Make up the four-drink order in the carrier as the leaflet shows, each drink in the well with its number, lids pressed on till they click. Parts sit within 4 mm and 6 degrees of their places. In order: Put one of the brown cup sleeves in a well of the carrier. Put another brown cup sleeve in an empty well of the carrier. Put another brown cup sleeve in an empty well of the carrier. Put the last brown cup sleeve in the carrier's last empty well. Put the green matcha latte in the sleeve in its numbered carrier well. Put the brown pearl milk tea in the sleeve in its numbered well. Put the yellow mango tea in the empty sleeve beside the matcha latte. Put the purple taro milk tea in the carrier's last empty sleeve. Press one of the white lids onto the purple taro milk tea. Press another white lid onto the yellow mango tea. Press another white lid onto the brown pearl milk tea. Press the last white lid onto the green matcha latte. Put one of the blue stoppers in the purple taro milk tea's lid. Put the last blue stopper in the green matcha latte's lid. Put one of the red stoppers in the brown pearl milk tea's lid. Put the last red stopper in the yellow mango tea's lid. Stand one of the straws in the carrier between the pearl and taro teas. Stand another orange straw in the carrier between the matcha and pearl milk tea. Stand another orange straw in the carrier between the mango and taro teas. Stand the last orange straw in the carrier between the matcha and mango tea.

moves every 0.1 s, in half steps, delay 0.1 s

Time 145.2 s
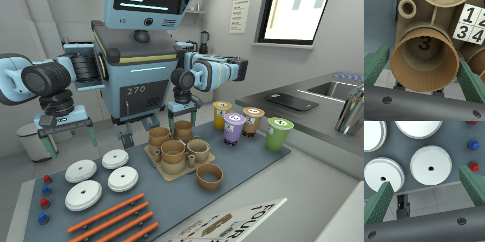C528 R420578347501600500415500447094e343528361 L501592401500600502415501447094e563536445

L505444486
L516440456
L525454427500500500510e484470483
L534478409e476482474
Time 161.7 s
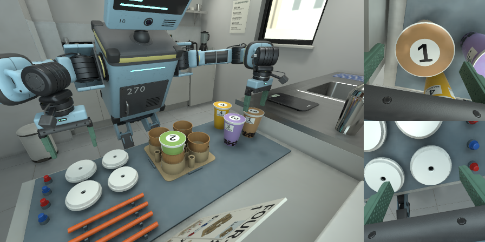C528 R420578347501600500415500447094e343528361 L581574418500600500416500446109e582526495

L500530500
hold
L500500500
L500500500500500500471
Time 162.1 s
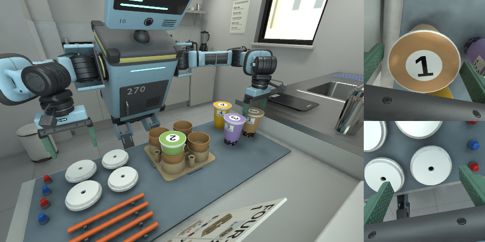C528 R420578347501600500415500447094e343528361 L581583418500600500415500447109e582529495

hold
hold
hold
hold
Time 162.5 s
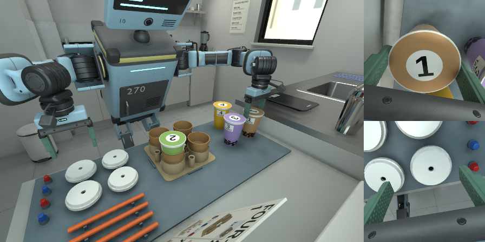C528 R420578347501600500415500447094e343528361 L581583418500600500415500447089e582529495

hold
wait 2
L500470500
L500438500
L500406498e498462496
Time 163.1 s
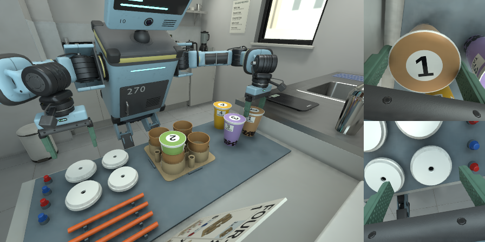C528 R420578347500600500415500447094e343528361 L582579418500600500415500447088e582528495

L496390500e493452493
L492384497
L481392492
L460408476500506500500
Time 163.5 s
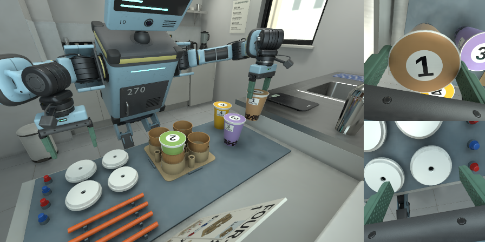C528 R420578347501600500415500447094e344529361 L580557417500600500415500447088e581520493

L436432460500516500500
L419464449500520500500
L409486444500522500500e482480439
L406500442500522500500e480486436
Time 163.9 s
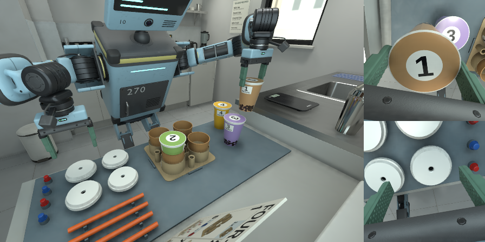C528 R420578347501600500415500447094e344528361 L566545409500600500410500457088e578513483

L404502442498522500500e476486432
L404506442500522500500e472490430
L407504444500522500500e465488427
L406502442500522500500
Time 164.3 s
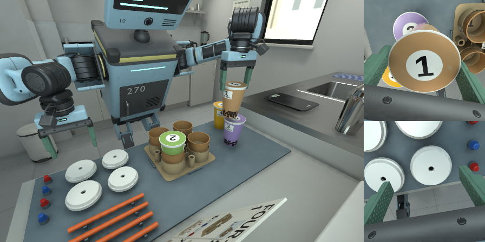C528 R420578347500600500415500447094e344528361 L546546396500600500404500472088e573510468

L406502442500522500500
L407504444500522500500
L411508448498522500500
L428518456498518500500
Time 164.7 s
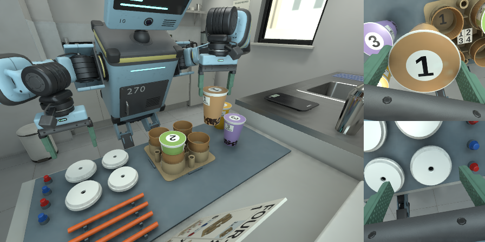C528 R420578347500600500415500447094e343528361 L526548384500600500401500488088e563509451

L447530469500512500500e468508461
L468540481e484514477
L485542491e497518490
L496526498e502512498
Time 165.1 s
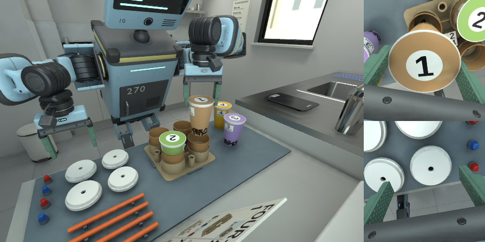C528 R420578347501600500415500447094e343528361 L516554378500600500400500496088e556511442

L498510500e500506498
L500496500e502500504
Le500496502
hold
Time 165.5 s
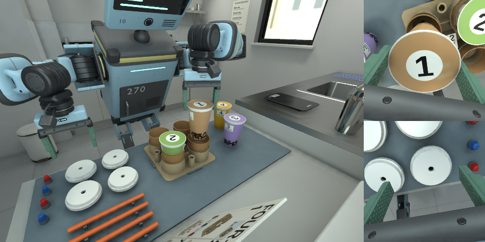C528 R420578347501600500415500447094e343528361 L515558378500600500400500496088e556513442

hold
L502518498
L504542496
L504560498
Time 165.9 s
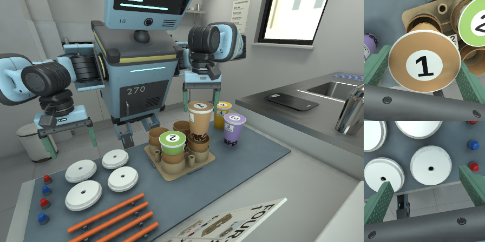C528 R420578347501600500415500447094e343528361 L516559377500600500400500496088e556514442

L502562498
L500560500
L500552500
L500538500
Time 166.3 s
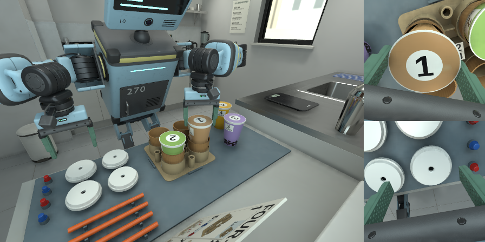C528 R420578347501600500415500447094e343528361 L516574377500600500400500496088e558521441

L500526500
L500520500
L500522500500500500510
L500514500500500500509
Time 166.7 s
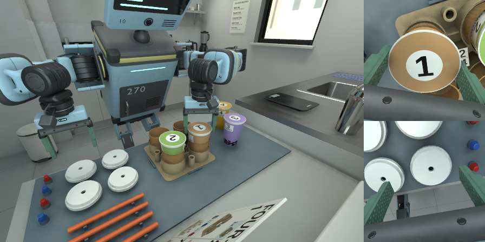C528 R420578347501600500415500447094e343528361 L516581377500600500400500496089e558525441

hold
hold
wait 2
L502474504
L505450512500500500511
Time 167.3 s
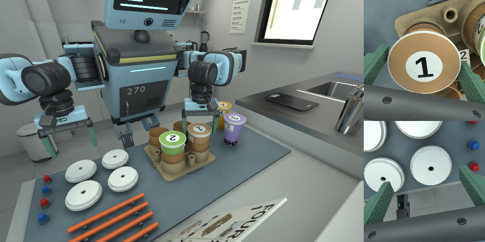C528 R420578347501600500415500447094e343528361 L516582377500600500400500496097e558526441

L522446538e525468534
L536460565e546472560
L548476582
L552490588500500500500
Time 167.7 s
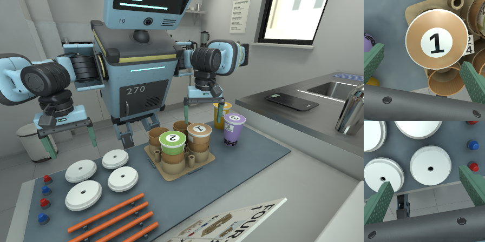C528 R420578347501600500415500447094e343528361 L519573382500600500400500496108e564520448

L552494590
L550496590
L550496590e539500597
L553494592
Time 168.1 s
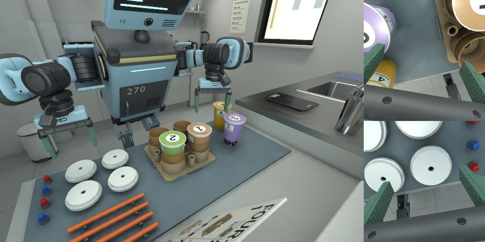C528 R420578347501600500415500447094e343528361 L531571404500600499400500496108e575521467

L553494592
L552496590
L550496588
L548498586
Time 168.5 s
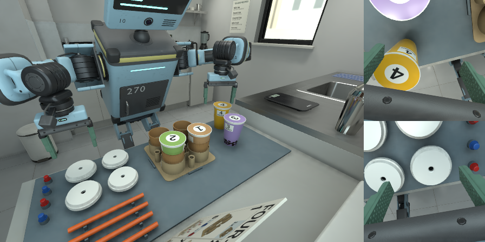C528 R420578347501600500415500447094e343528361 L542569423500600499400500496108e581522489

L536506567e500510584
L524514544e497506556
L512512521
hold
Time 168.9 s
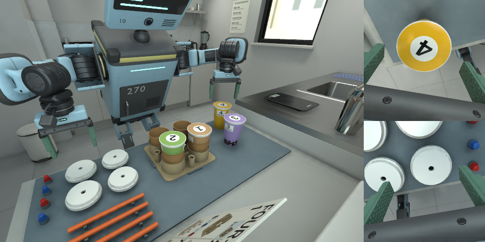C528 R420578347501600500415500447094e343528361 L550570438499600499400499496108e581524507

hold
hold
L497524494502500500500
L497548488
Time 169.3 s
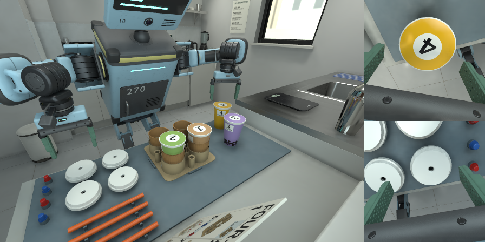C528 R420578347501600500415500447094e343528361 L550571438499600500400499496108e581525508

L497556490
L497548494
L500530500
L500510500
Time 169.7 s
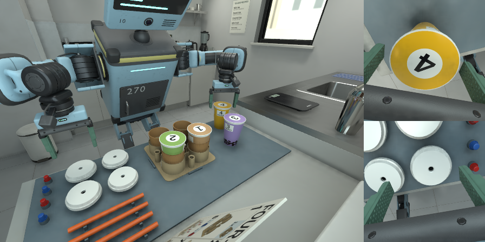C528 R420578347501600500415500447094e343528361 L550582437499600501400499496108e582529506

hold
L500500500500500500471
L500500500
hold
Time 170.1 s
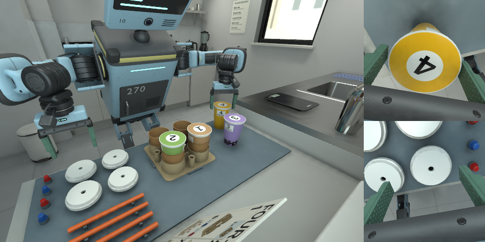C528 R420578347501600500415500447094e343528361 L550583437499600500400499496092e582529506

hold
hold
hold
L500468500
L498436498
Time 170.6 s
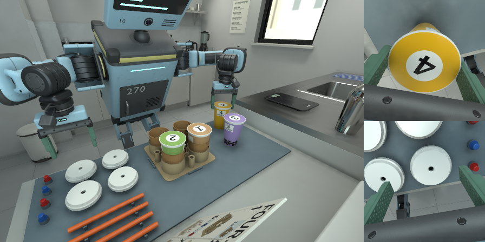C528 R420578347501600500415500447094e343528361 L550582437499600501400499496088e582529506

Re500502500 L487408489e499458484
L470398481e497448464
L447412465
L425436451
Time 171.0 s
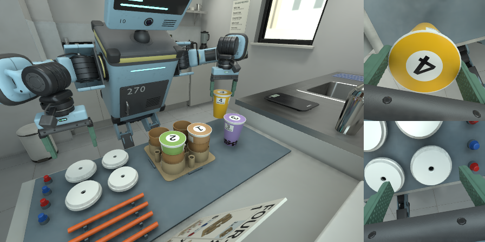C528 R420578347500600500415500447094e344528361 L546564434499600501400499496088e581522502

L414462440
L408480436e476464394
L406488436498502502500e466466395
L404488436e460472397
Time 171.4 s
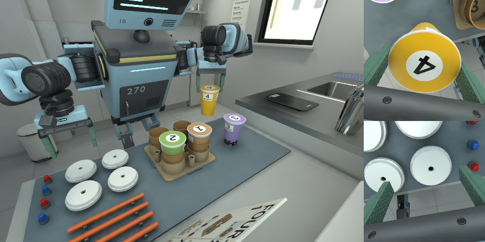C528 R420578347500600500415500447094e344528361 L527557421500600501400500496088e578514481

L406490436e450476396
L406488434e445476403
L406488434e435476406
L406490436e430480412
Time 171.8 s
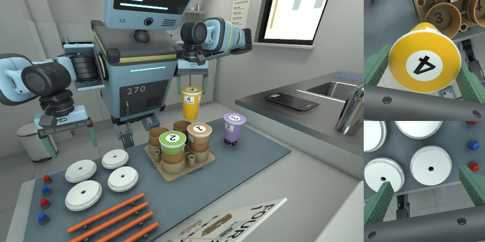C528 R420578347500600500415500447094e344528361 L507555407499600501400499497088e567508459

L406488436e424482419
L406490438e421488425
L410490440e420490433
L421496445e427496444
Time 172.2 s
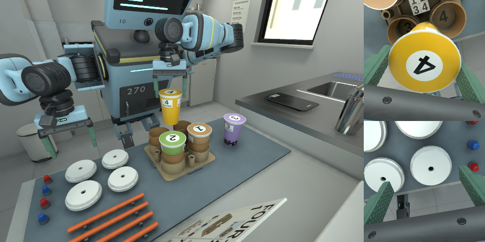C528 R420578347500600500415500447094e344528361 L489553395499600501400499496088e551504441

L446514461e448506461
L470532477e474516476
L489526491e491510491
hold
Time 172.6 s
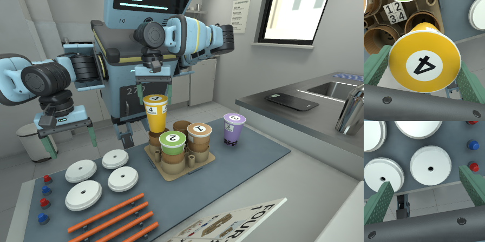C528 R420578347501600500415500447094e343528361 L476557386499600500400499497088e539505431

hold
hold
hold
hold
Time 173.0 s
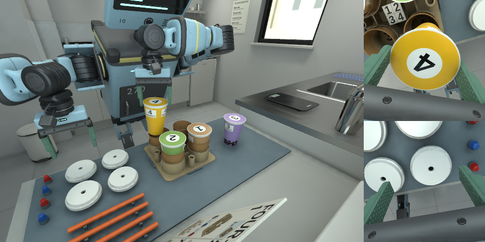C528 R420578347501600500415500447094e343528361 L476558386499600500400499496088e539506431

L506518495500500496500
L507540493501498492500
L506556495
L502562498
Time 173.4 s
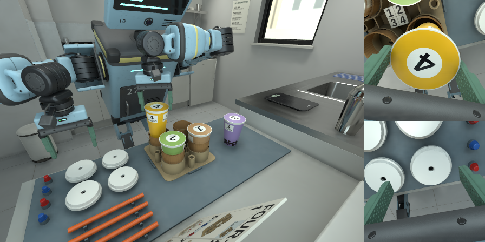C528 R420578347501600500415500447094e343528361 L477564386503600501400503496088e538507430

L502560502
L500550500
L498536500
L496526500
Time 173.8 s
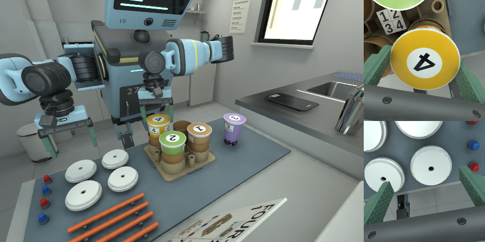C528 R420578347501600500415500447094e343528361 L478576386504600501400504496088e539514428

L496520498
L496520498498500502510
L496512498498500504509
L496508498
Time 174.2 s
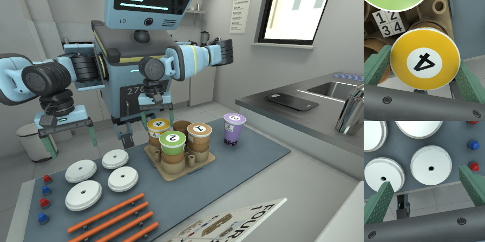C528 R420578347501600500415500447094e343528361 L478580386505600501400505496088e539517427

hold
hold
hold
hold
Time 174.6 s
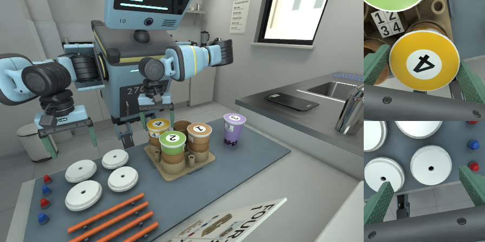C528 R420578347501600500415500447094e343528361 L478581386504600501400504496097e539517427

hold
hold
hold
hold
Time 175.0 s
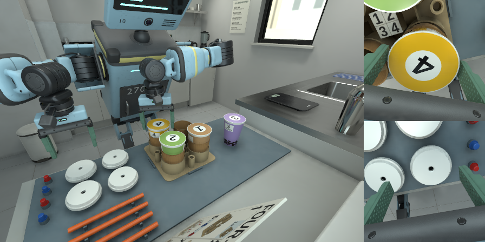C528 R420578347501600500415500447094e343528361 L478581386503600501400503496097e539518428

L508472503
L523446506500500500511e516464519
L557444511
L588464518
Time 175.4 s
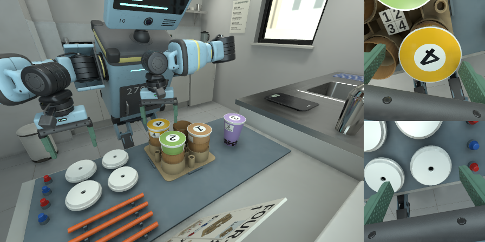C528 R420578347501600500415500447094e343528361 L480576386503600501400503496105e541514429

L607482524
L611492524500500502500
L611496524
L611496524e563506573
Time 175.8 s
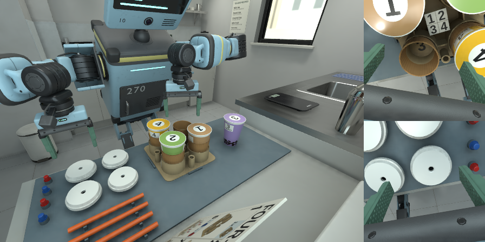C528 R420578347501600500415500447094e343528361 L504570391501600500400501496108e556513442

L611496524e555502573
L611496524e549506572
L611494524500500502500e543508570
L611498524
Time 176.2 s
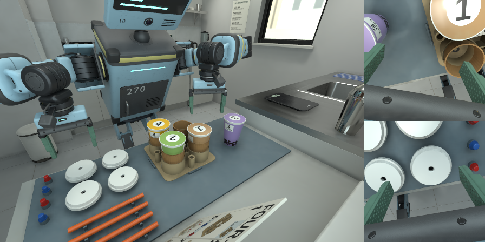C528 R420578347501600500415500447094e343528361 L524569396501600500400501496108e569514458

L611496524
L604498523502500500500
L584506518
L557514511500500500500
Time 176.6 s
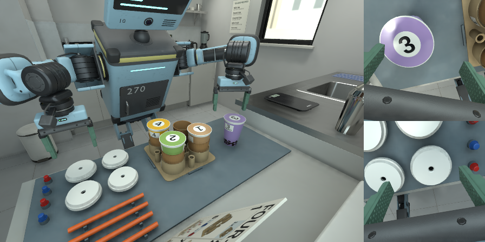C528 R420578347501600500415500447094e343528361 L550569401500600501400500496108e576517472

L529512505
hold
L500500500
hold
L500504498
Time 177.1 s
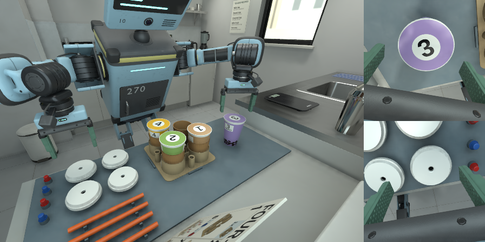C528 R420578347501600500415500447094e343528361 L555571402500600500400500496108e578519476

L497524494e500504496
L497546492e501514492
L497556494e502520496
L500552496
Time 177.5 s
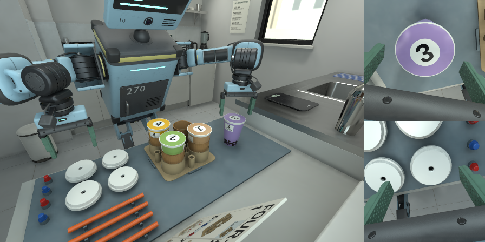C528 R420578347501600500415500447094e343528361 L555576401500600500400500496108e578521475

L500530498
hold
hold
L500500500500500500471
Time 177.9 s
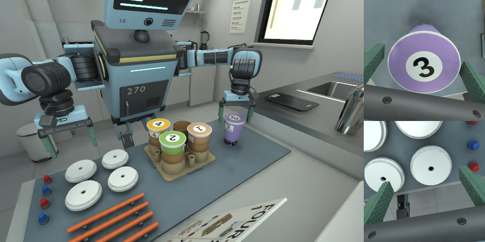C528 R420578347501600500415500447094e343528361 L555583401500600500400500496108e578524474

L500500500
hold
hold
hold
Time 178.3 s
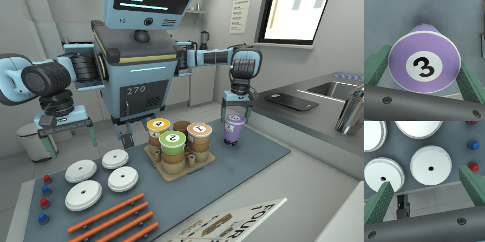C528 R420578347501600500415500447094e343528361 L555583401500600500400500496088e578524474

hold
L500470500
L496438500
L486410499
L468400501
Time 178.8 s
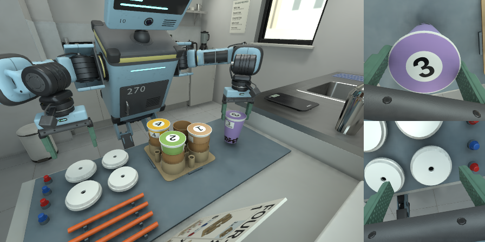C528 R420578347501600500415500447094e343528361 L555577401500600501400500496088e578521474

L442412501e484454483
L416436500e482458476
L400462499e479468466
L394478500e476474460
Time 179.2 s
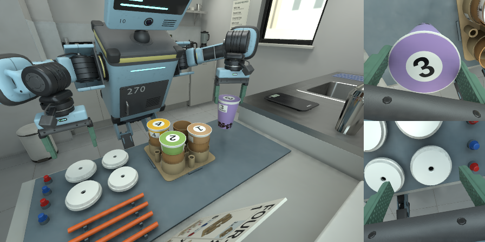C528 R420578347501600500415500447094e343528361 L543560401500600500400500496088e575513471

L392492500e472480452
L390490500e467478449
L390490500498500500500e461478445
L394492500e457478446
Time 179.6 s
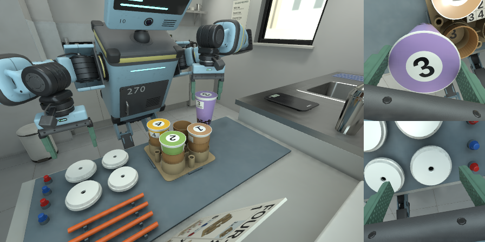C528 R420578347500600500415500447094e344528361 L520557401500600501400500496088e568508460

L416502500e464486455
L440506499e473490468
L470506501500500502500
L492502501
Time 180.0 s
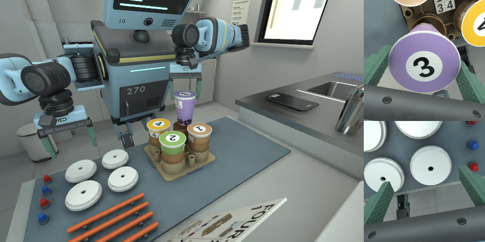C528 R420578347501600500415500447094e343528361 L503557401500600500400500496088e560504451

hold
hold
L502518498
L502542496502500498500
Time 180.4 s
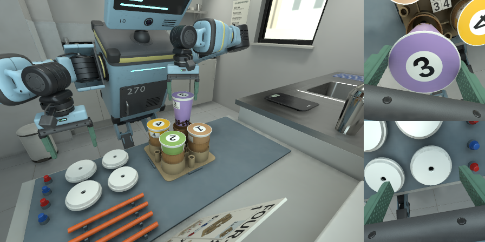C528 R420578347501600500415500447094e344528361 L501558401499600500400499496088e560504450

L502560496
L500564498
L500560500e503528492
L500550500e501520494
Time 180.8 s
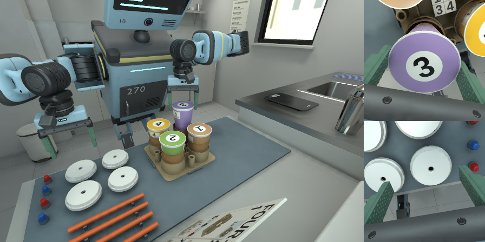C528 R420578347501600500415500447094e343528361 L501570401500600501400500496088e561511448

L500538500
L500528500
L500520500
L500520500500500500510
